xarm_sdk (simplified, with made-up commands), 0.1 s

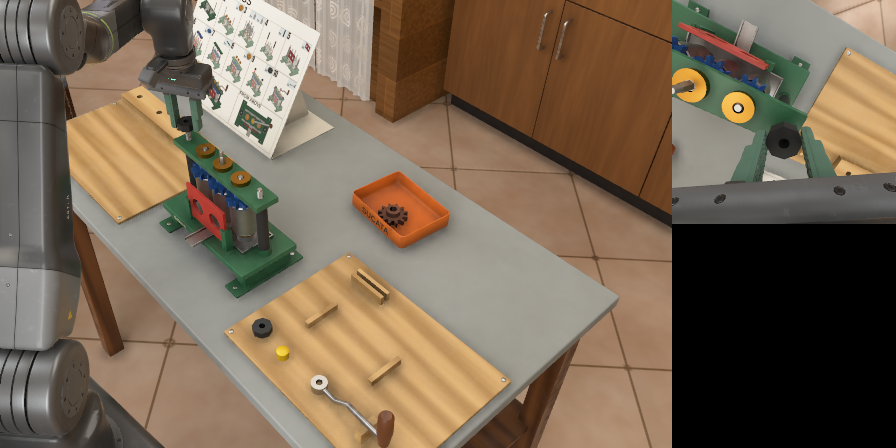R 575 318 217, 0 0 -100, -42 91 0, 34. Base. Camera -76 -620 994, 55 48 -68, 66 -75 1
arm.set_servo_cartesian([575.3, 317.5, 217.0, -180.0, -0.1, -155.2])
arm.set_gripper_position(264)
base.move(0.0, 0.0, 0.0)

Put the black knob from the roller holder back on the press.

arm.set_servo_cartesian([575.7, 317.7, 215.0, -180.0, -0.1, -155.2])
arm.set_gripper_position(0)
base.move(-0.1, -0.1, 0.0)
